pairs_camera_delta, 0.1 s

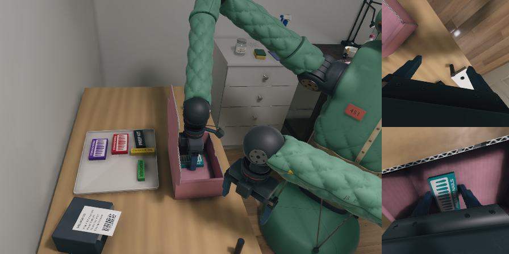R 1 115 965, -8 78 62, 15 62 -77, 68. L 140 203 706, -7 79 61, 73 46 -50, 110. Base. Camera 702, 8 -79 -61

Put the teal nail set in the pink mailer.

R: position x=-1 y=-1 z=+0 rotation rx=+0.0 ry=-0.1 rz=-0.1 | L: position x=+0 y=+0 z=+0 rotation rx=+0.1 ry=+0.0 rz=+0.0 | base forward=+0 left=+0 turn_left=+0.0
